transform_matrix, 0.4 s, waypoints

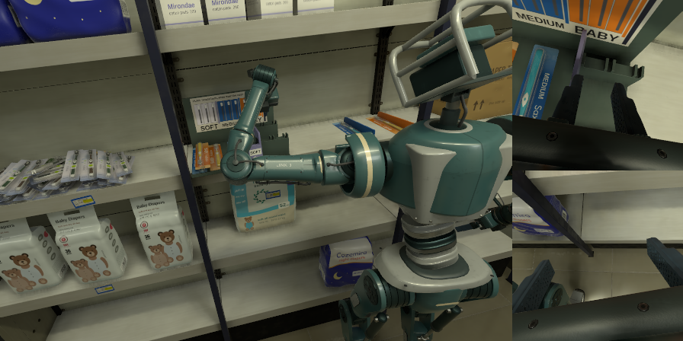R 223 -356 791, 60 23 -77, 35 -94 0, 110. L 406 450 1291, 66 9 -74, 13 -99 0, 34. Base. Camera -589 492 1595, 88 -1 -48, -6 -99 -9
right matrix: 0.718 0.349 0.602 0.223 0.266 -0.937 0.226 -0.356 0.644 -0.002 -0.765 0.791; gripper: 0.110
left matrix: 0.738 0.133 0.662 0.406 0.097 -0.991 0.091 0.450 0.668 -0.003 -0.744 1.291; gripper: 0.034
base: 0.000 0.000 0.000

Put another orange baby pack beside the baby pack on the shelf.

right matrix: 0.718 0.349 0.602 0.223 0.266 -0.937 0.226 -0.356 0.643 -0.002 -0.766 0.791
left matrix: 0.754 0.138 0.642 0.368 0.102 -0.990 0.092 0.609 0.649 -0.004 -0.761 1.273
